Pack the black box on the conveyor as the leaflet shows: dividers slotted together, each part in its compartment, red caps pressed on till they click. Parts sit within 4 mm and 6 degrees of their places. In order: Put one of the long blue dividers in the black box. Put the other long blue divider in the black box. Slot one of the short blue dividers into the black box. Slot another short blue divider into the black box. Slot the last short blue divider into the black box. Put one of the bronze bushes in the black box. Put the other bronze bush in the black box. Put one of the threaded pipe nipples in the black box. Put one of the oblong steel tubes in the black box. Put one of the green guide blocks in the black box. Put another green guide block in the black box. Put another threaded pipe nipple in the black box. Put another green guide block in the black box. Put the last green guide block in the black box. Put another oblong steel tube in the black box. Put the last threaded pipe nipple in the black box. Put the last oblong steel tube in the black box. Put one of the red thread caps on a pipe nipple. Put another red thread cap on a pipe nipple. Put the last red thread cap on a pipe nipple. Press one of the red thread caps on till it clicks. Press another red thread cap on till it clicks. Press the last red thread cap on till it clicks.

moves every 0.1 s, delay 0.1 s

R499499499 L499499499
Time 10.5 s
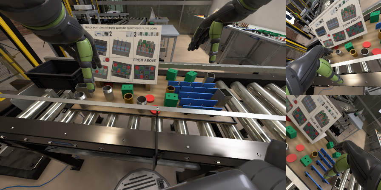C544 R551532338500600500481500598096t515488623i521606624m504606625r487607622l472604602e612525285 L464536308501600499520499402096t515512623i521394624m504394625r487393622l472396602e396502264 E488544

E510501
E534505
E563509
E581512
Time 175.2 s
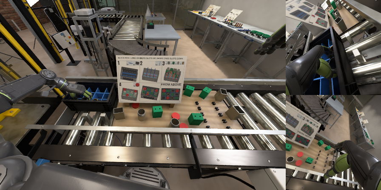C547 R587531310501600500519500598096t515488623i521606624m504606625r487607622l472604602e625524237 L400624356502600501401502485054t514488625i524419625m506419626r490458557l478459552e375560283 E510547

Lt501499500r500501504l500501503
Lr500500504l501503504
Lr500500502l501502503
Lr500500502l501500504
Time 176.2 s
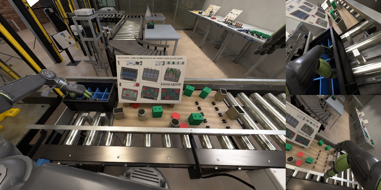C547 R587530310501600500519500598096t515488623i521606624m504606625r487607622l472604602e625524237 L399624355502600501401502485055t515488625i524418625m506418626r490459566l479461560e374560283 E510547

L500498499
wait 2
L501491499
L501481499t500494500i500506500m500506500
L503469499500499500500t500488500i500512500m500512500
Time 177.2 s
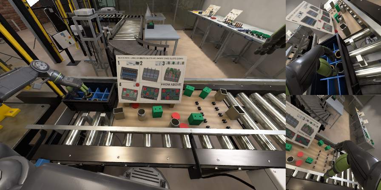C547 R587530310501600500519500598096t515488623i521606624m504606625r487607622l472604602e625524237 L402609355501600501402501479031t515477625i524431625m506431626r490460566l479461560e372557279 E510547

L532491493501482502500t500496500i500504500m500504500
L534494492501481503500t500498499i499503499m500504499
L534494492500481503500t500491497i499506499m500506498r500499498l500500498
L534494492500481502500t500499500i500501500m500501500r499500500l501500500
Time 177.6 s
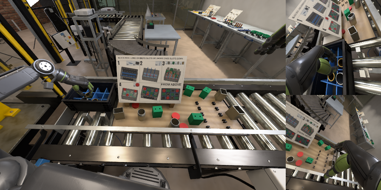C547 R587530310501600500519500598096t515488623i521606624m504606625r487607622l472604602e625524238 L415605352496600501411497455016t515469625i524438625m506438626r490460566l479461560e370555273 E510547

L534493492500480502500
L534493492500480502500r500500501l500500501
L534494493500481503500m500499500
L533494493499481503500e507498519
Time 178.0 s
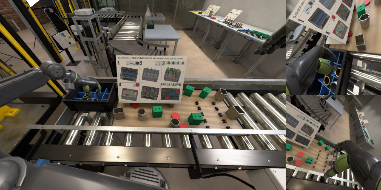C547 R587531310501600500519500598096t515488623i521606624m504606625r487607622l472604602e624524238 L429603349492600499428493431013t515467624i524439625m506439626r490460566l479461560e370555274 E510547

L534494493498480502500e509497524
L533494493498480502500
L533495492498481502500
L533494492498481502500
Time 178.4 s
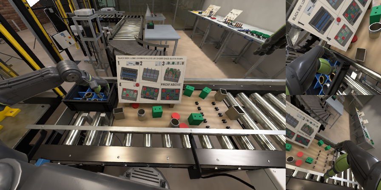C547 R587531310500600500519500598096t515488623i521606624m504606625r487607622l472604602e624524238 L442601346489599494450489414014t515468625i524439625m506438625r490460566l478461560e374554283 E510547

L532494493498480503500
L530497493498480503500
L527502493498481502500
L518512492497481502500
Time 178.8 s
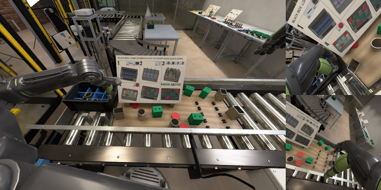C547 R587531310501600500519500598096t515488623i521606624m504606625r487607622l472604602e624524237 L456600343488598488477485404014t515468625i524439625m506438625r490460566l478461560e384554298 E510547

L509521492497481502500
L503527493497482502500e515508513
L500528494498484501500e509508508
L498523495499489501500
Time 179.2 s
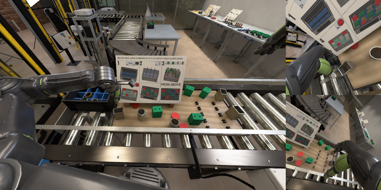C547 R587531310500600500519500598096t515488623i521606624m504606625r487607622l472604602e624524237 L461608340489597480505481402014t515468625i524439625m506438625r490460566l478461560e393557306 E510547

L499516497499493501500
L499508498
hold
hold
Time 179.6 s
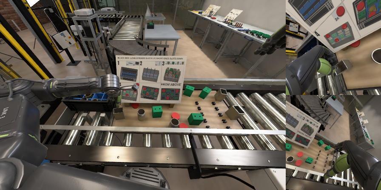C547 R587531310500600500519500598096t515488623i521606624m504606625r487607622l472604602e624524237 L461615338490597477517479404014t515468625i524439625m506438625r490460566l478461560e395560308 E510547

hold
hold
hold
L499499500
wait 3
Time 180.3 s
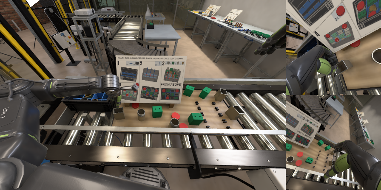C547 R587531310500600500519500598096t515488623i521606624m504606625r487607622l472604602e624524237 L461615339490597477517479404014t515468625i524439625m506438625r490460566l478461560e395560307 E510547

L500504499
L500509499500499500500
L500515499499499500500
L500517499499499500500
L500513499
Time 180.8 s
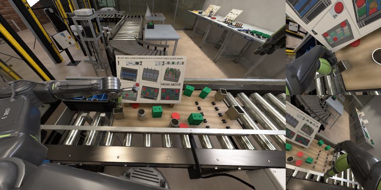C547 R587531310500600500519500598096t515488623i521606624m504606625r487607622l472604602e624524237 L461619339491597477518478404014t515468625i524439625m506438625r490460566l478461560e395562308 E510547

L500507499
hold
hold
Lt500494500i500505500m500505500
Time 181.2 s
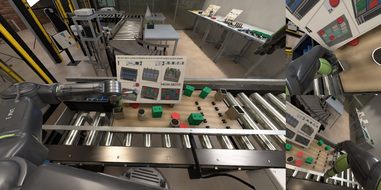C547 R587531310500600500519500598096t515488623i521606624m504606625r487607622l472604602e624524237 L461623339491597476518478404014t515468625i524439625m506438625r490460566l478461560e396564308 E510547

hold
Lt500494500i500505500m500505500
Lt500495500i500506500m500505500
Lt500495500i500505500m500505500
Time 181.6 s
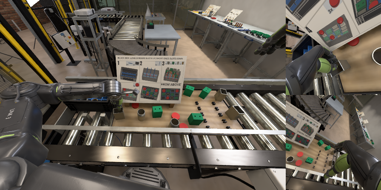C547 R587531310500600500519500598096t515488623i521606624m504606625r487607622l472604602e624524237 L461623339491597476518478404004t515462625i524444626m506443625r490460566l478461560e396564308 E510547

Lt500500499m500505500
Lt501489496i498505498m500504498r500500499l500500499
Lt502478491i497510496m499508495r500500497l501500497
Lt503469486i496513494m499511493
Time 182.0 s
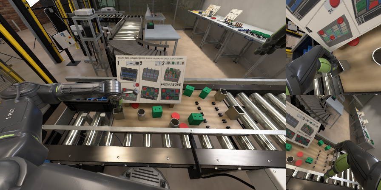C547 R587531310500600500519500598096t515488623i521606624m504606625r487607622l472604602e624524237 L461623339491597476518478404000t515462625i524447626m507447626r490460566l478461559e395563308 E510547

Lr500500497l501499497
Li497514493m499512493r500500497l501499497
Lr500500497
Lr500500497l500500498
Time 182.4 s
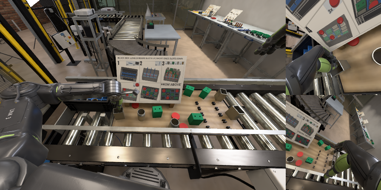C547 R587531310500600500519500598096t515488623i521606624m504606625r487607622l472604602e624524237 L461623339491597476518478404000t516460624i523447625m509447625r490460562l479460555e395564308 E510547

Li497513494r500500497l500500498
L500497499
L500494499r500499497l500499498
L500484499
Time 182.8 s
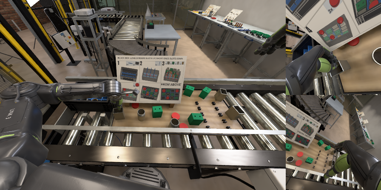C547 R587531310500600500519500598096t515488623i521606624m504606625r487607622l472604602e624524237 L461623338491597476518478404000t516460624i525447625m509447625r490460559l479460553e395564308 E510547

L499473500
L499460500
L498450500t504471486i496512495m496513492r499499499l500499499e498477501
L493448501e494475498
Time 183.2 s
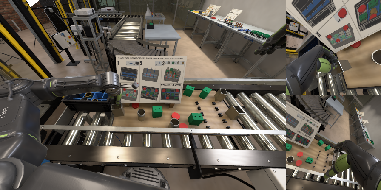C547 R587531310500600500519500598096t515488623i521606624m504606625r487607622l472604602e624524237 L461610338491597476518478404000t516460624i525447625m509447625r491459557l479459552e395560308 E510547

L485451503500501500500
L474456506500503500500
L466461509499504499500
L459471510499504499500
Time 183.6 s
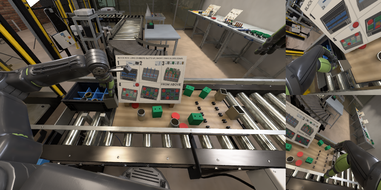C547 R587531310500600500519500598096t515488623i521606624m504606625r487607622l472604602e624524237 L453591341490597477515479403000t516459624i525447625m509446625r490458556l478458551e390551304 E510547

L456480511500504500500
L452492512500504500500
L451500513500504500500
L449505513500504500500
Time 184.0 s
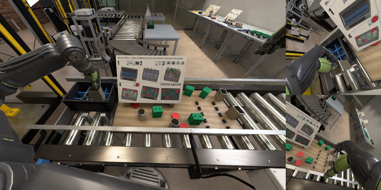C547 R587530310500600500519500598096t515488623i521606624m504606625r487607622l472604602e624524237 L434585346490597477509478403000t516459624i525447625m509446625r490458556l478458551e381549293 E510547

L449506513500504500500
L448506512500504500500
L448505512500504500500
L449505513501504500500
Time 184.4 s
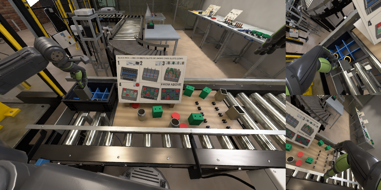C547 R587530310500600500519500598096t515488623i521606624m504606625r487607622l472604602e625524237 L412588353489597477503477403000t516459624i525447625m509446625r490458556l478458551e373552282 E510547

L451505513501504500500
L452505512500504501500
L456504511500504501500t505471486m496515492r500499499
L467503507500503500500
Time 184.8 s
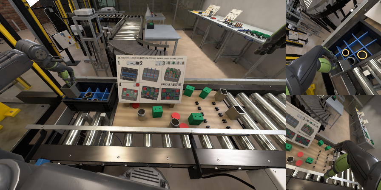C547 R587530310501600500519500598096t515488623i521606624m504606625r487607622l472604602e625524237 L391591359488597478497478403000t516459624i525447625m509446625r490458556l478458551e371553276 E510547

L479501504500502500500
L491498501m501511494
Lm502508496
L501497499501500501500
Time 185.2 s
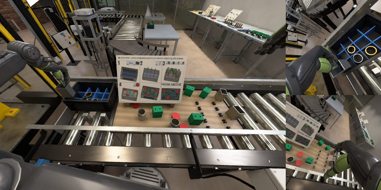C547 R587530310501600500519500598096t515488623i521606624m504606625r487607622l472604602e625524237 L383592361488597478494478403000t517460625i525446626m506448624r490457556l478458551e371553276 E510547

Lt503471486m498511494
hold
hold
hold
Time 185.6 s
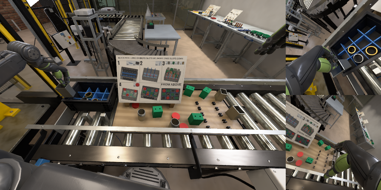C547 R587530310501600500519500598096t515488623i521606624m504606625r487607622l472604602e625524237 L383592361487597479495478403000t517459624i525446626m504448625r490457556l478458551e371553275 E510547

L502497498t503471486i495514494m501510495
L503497498
hold
Lt502472487i497516493
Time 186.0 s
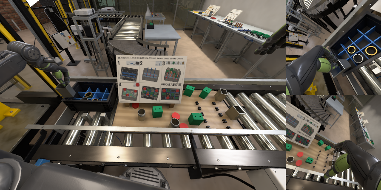C547 R587530310501600500519500598096t515488623i521606624m504606625r487607622l472604602e625524237 L383592361487597479495478403000t517459624i522445626m505448625r490457556l478458551e371553275 E510547

L502497499499500500500
hold
L502498499500502500500
L502500499500504501500
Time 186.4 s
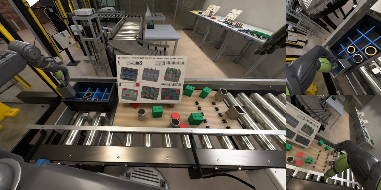C547 R587530310501600500519500598096t515488623i521606624m504606625r487607622l472604602e625524237 L383592361487597479494478403000t517459624i521445626m506448625r490457556l478458551e371553276 E510547

L503506498500506501500
L503514498501508501500t500472487i499517493
L502522498501507500500
L500527497500505500500
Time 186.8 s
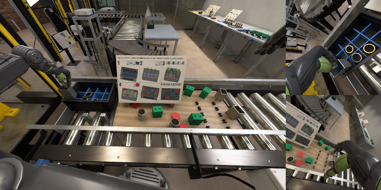C547 R587530310501600500519500598096t515488623i521606624m504606625r487607622l472604602e625524237 L384597361484597481485479403000t517459624i521445626m506448625r490457556l478458551e370553275 E510547

L499525497
L500516497
L501507498
Lt499473486
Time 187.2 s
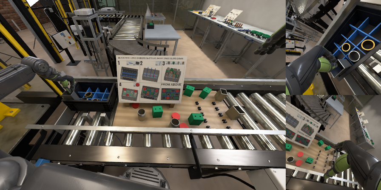C547 R587530310501600500519500598096t515488623i521606624m504606625r487607622l472604602e625524237 L384607361484597481482478404000t516459625i521445626m506448625r490457556l478458551e370555273 E510547

hold
hold
L500498499501500500500
L500500499501501500500
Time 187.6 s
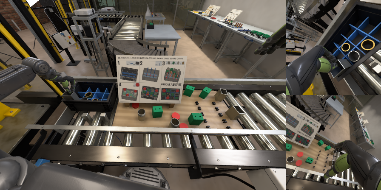C547 R587530310501600500519500598096t515488623i521606624m504606625r487607622l472604602e625524237 L383607361484597481482479404000t516459624i521445626m506448625r490457556l478458551e370555273 E510547

L501505498
L501510499t498473487m500509495
L501516499501501501500
L501521499e500500502
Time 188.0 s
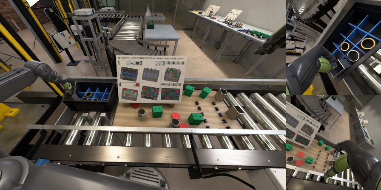C547 R587530310501600500519500598096t515488623i521606624m504606625r487607622l472604602e625524237 L383611361484597482481479404000t516459624i521446626m506448625r490457556l478458551e370555273 E510547

L501522499500500500500e500500503
L501518499
L501512499
L501504499
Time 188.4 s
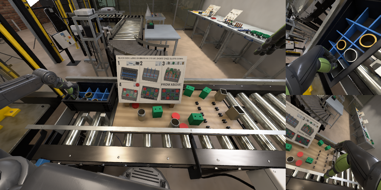C547 R587531310501600500519500598096t515488623i521606624m504606625r487607622l472604602e625524237 L383621361483597483481480404000t515459624i521446626m507448625r490457556l478458551e370556273 E510547

L501500499
hold
Lt497473487
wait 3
L501498498501499501500
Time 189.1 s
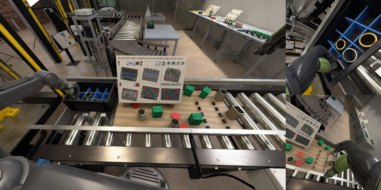C547 R587531310501600500519500598096t515488623i521606624m504606625r487607622l472604602e625524237 L383623361484597483481480404000t515459624i521446626m507448625r490457556l478458551e370556274 E510547

L502499498
L502499499501499501500
hold
L501499499t497479491i500513494m499508496
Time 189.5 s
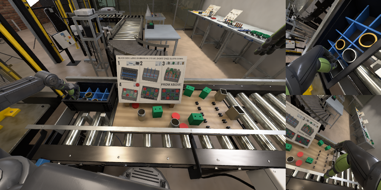C547 R587531310501600500519500598096t515488623i521606624m504606625r487607622l472604602e625524237 L384623361483597484483481403000t515459624i521446626m507448625r490457556l478458551e370556273 E510547

Lt499493498i500504499m499503499
Lt500501500i499499500m500499500
Lt500503500i498496500m500496500
Lt500504499i499495500m501494500
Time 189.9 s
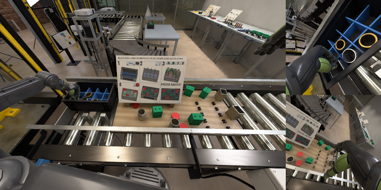C547 R587531310501600500519500598096t515488623i521606624m504606625r487607622l472604602e625524237 L384623361483597484483481403000t515461625i521446626m506447625r490457556l478458551e370556274 E510547

L500499499t500505499i501494499m500493500r500500503l500502504
Li502497500m500496501r500501503l500501503
Lt500502500r500502507l501502506
Li502500500r500501503l500500503
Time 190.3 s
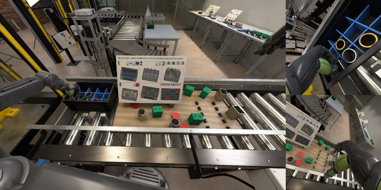C547 R587531310501600500519500598096t515488623i521606624m504606625r487607622l472604602e625524237 L384623361483597484483481403011t515466624i521440625m507440625r490458558l478460553e370556274 E510547

Ll500500503
Lr500500502l500500502
hold
hold
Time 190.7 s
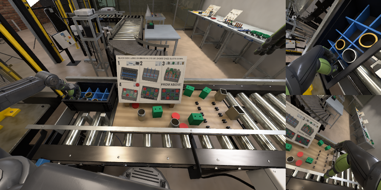C547 R587531310501600500519500598096t515488623i521606624m504606625r487607622l472604602e625524237 L384623361483597484483481403011t515466624i523440625m507440626r490459562l478460558e370556274 E510547

Lt500495500i500504500m500506499r500501503l501501502
hold
Li500505500m500506500
Lt500496500i500505500m500505500
